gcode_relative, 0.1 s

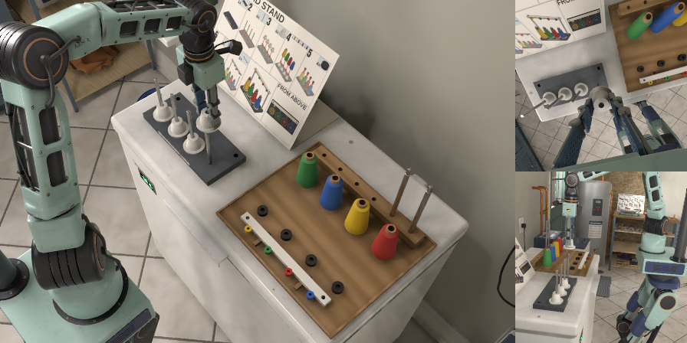R 474 146 239, 0 -2 -100, -9 -100 2, 35. Base. Camera -35 -553 1209, 40 42 -82, 72 -70 -1

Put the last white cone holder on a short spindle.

G91 G1 X-0.4 Y2.7 Z-8.0 A0.0 B0.0 C0.0 S27.0
